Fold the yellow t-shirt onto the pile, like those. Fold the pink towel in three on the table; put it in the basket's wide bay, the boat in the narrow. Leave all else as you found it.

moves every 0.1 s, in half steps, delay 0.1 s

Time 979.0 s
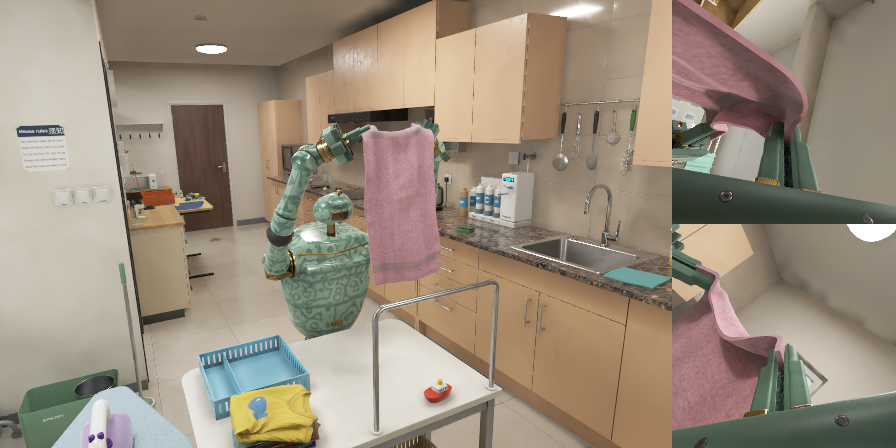C513 R524505571589459479454416470003e448591606 L562506589461459417551416518003e580585679

hold
hold
hold
hold
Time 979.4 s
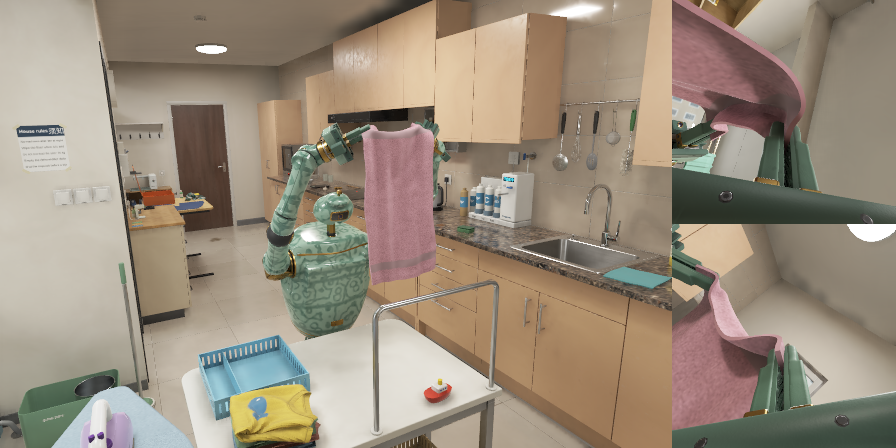C513 R524505571589459480454416470003e448591606 L562506589461459417551416518003e580585679

hold
hold
hold
hold
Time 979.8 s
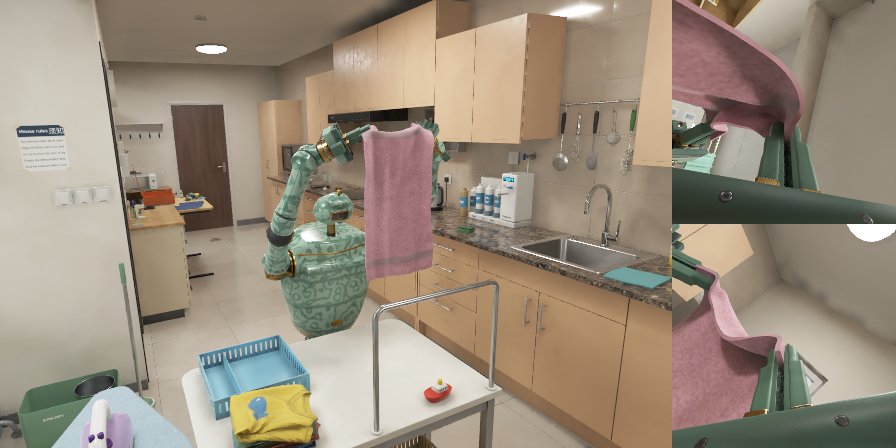C513 R524505571589459480454416470003e448591606 L562506589461459417551416518003e580585679

hold
hold
hold
hold
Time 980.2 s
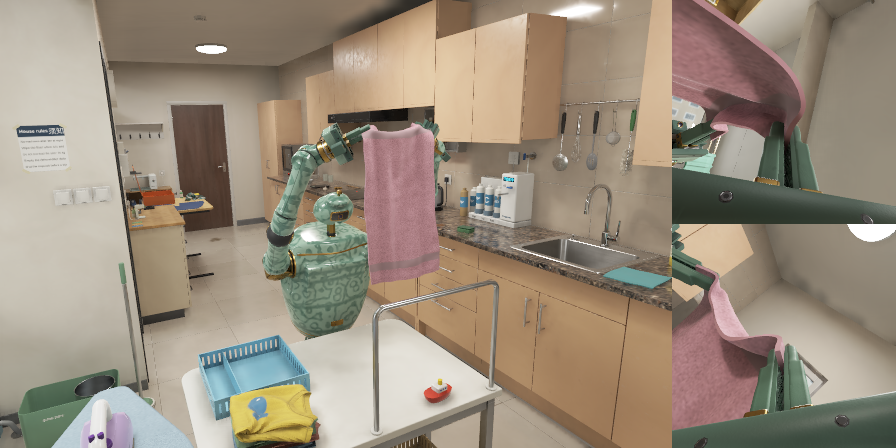C513 R524505571589459479454416470003e448591606 L562506589461459417551416518003e580585679

hold
hold
hold
hold
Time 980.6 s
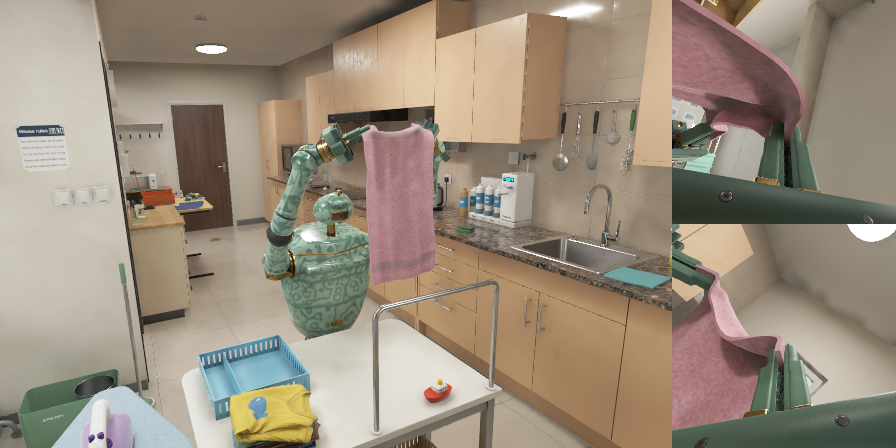C513 R524505571589459479454416470003e448591606 L562506589461459417551416518003e580585679

hold
hold
hold
hold
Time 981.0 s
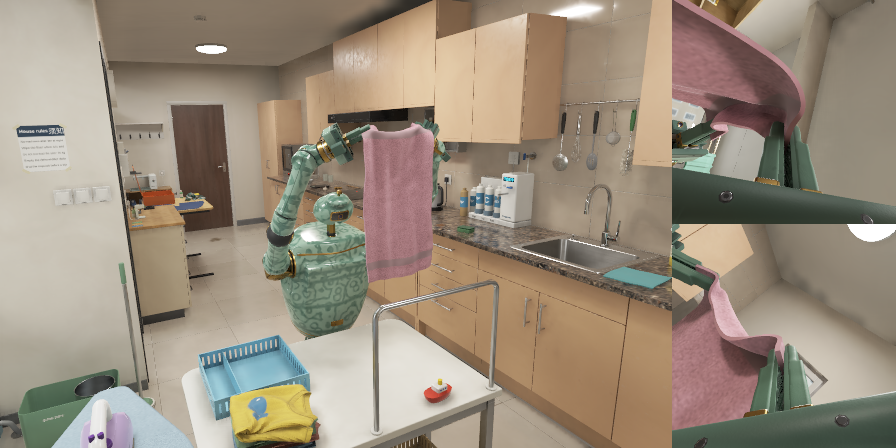C513 R524505571589459479454416470003e448591606 L562506589461459417551416518003e580585679

hold
hold
hold
hold
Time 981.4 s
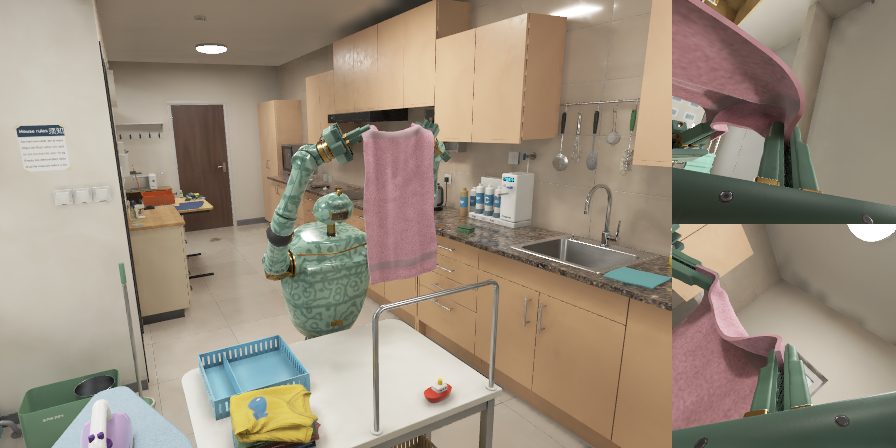C513 R524505571589459479454416470003e448591606 L562506589461459417551416518003e580585679

hold
hold
hold
hold
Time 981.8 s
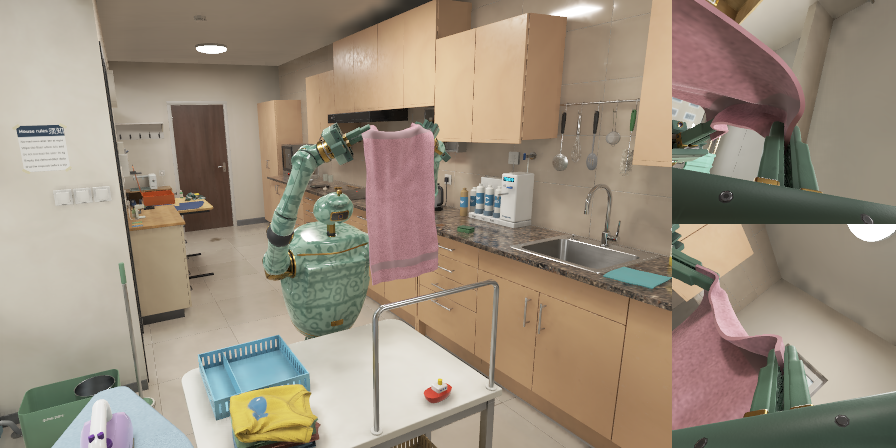C513 R524505571589459479454416470003e448591606 L562506589461459417551416518003e580585679

hold
hold
hold
hold
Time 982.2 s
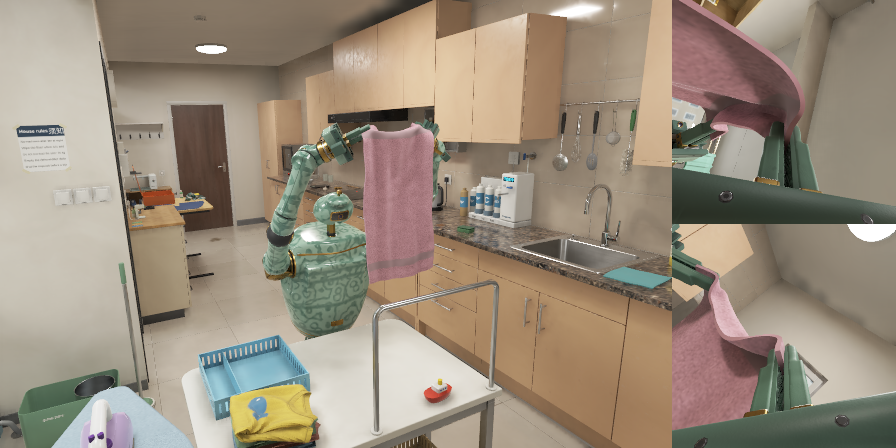C513 R524505571589459479454416470003e448591606 L562506589461459417551416518003e580585679

hold
hold
hold
hold
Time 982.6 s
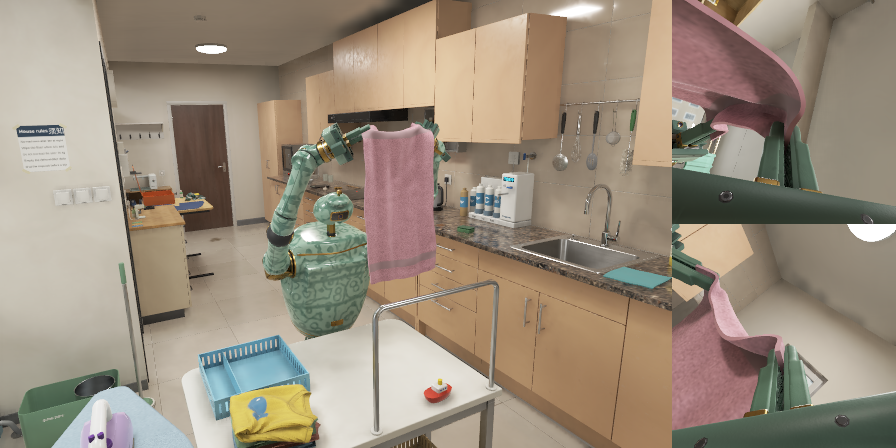C513 R524505571589459479454416470003e448591606 L562506589461459417551416518003e580585679

hold
hold
hold
hold
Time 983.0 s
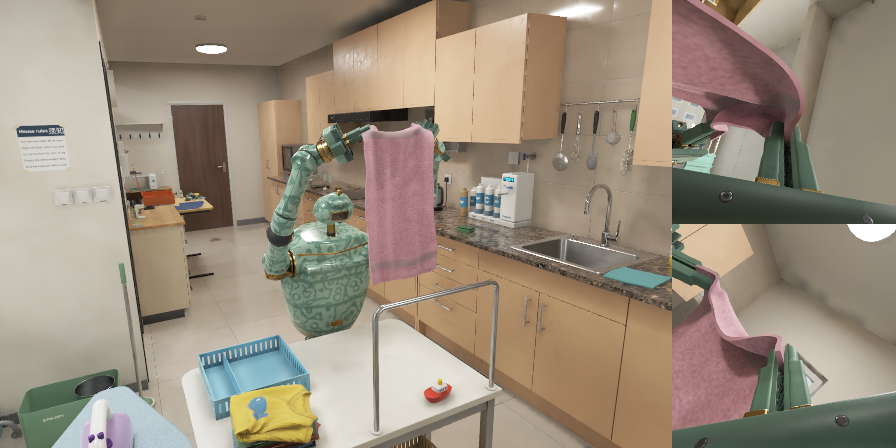C513 R524505571589459479454416470003e448591606 L562506589461459417551416518003e580585679

hold
hold
hold
hold
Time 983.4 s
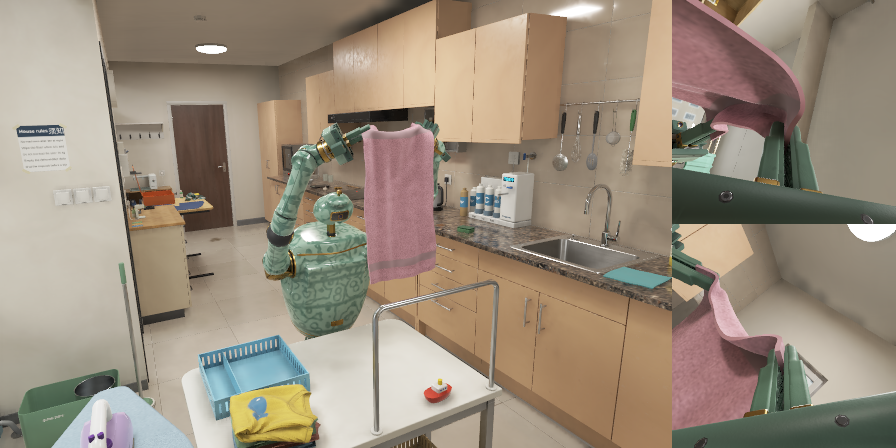C513 R524505571589459479454416470003e448591606 L562506589461459417551416518003e580585679

hold
hold
R499500502 L499500502
R500504500502500501500 L500504500501500503500
R499510497504500502500 L501510498504500502500
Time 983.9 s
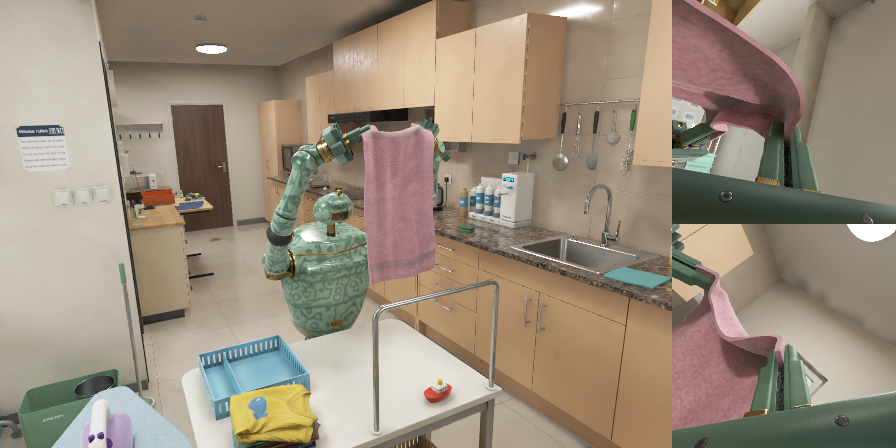C513 R524505571589459480454416470003e448591606 L562506589461459417551416518003e580585679

R502516496504498502500 L504516497504500502500
R503522495505498503500 L505520496505500503500
R505526491507500504500 L505526491507502504500
R503532490509500505500 L505532491509502505500
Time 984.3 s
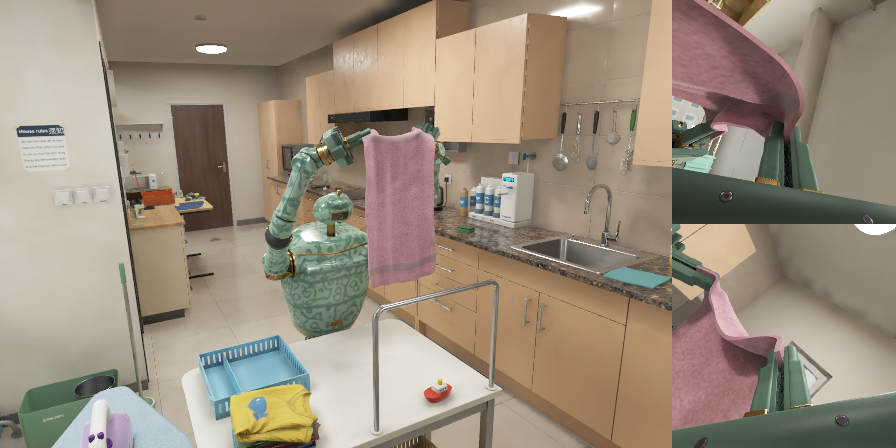C513 R524509569590461479456416467003e446593604 L562509588462461416552416515003e583587680

R504536488510498507500 L506536489512502504500
R506542488512498508500 L506542488513502505500
R507546486514498507500 L507546486513502505500
R508550484514498507500 L508550484515502506500
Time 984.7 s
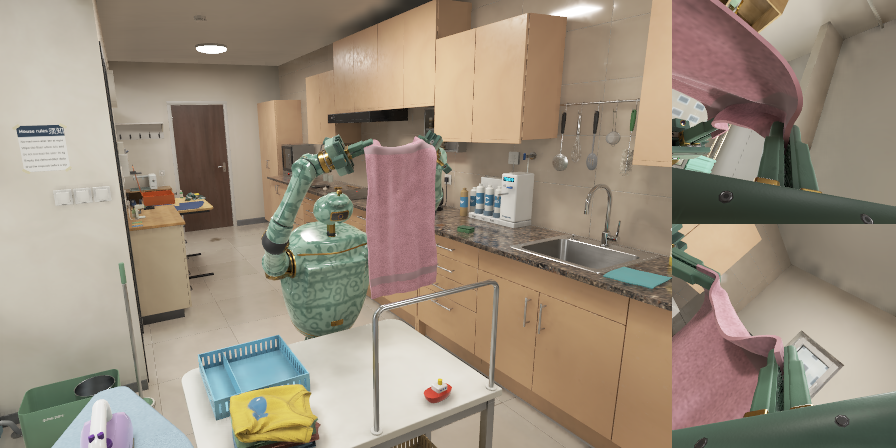C513 R525517567591467477460417461003e444597601 L564518585462467414555417508003e587589681

R507554483515496510500 L508554484517504507500
R507556481515496510500 L509558482517504507500
R507558481515496510500 L512560481517502507500e519512507
R510564480517498511500 L510562480519502507500e516512508
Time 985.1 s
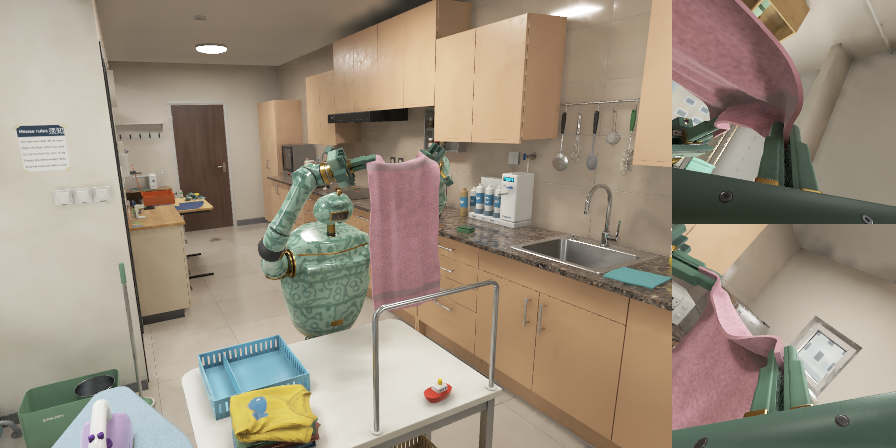C513 R527528563594475475466419452003e441602597 L566529581462475411559419497003e592593682

R508562480517498511500 L510562480519504507500e514514503
R510564480519496512500 L510566480520504506500
R508564480519496512500 L513564480520504506500
R508564480517498511500 L510564480520504508500
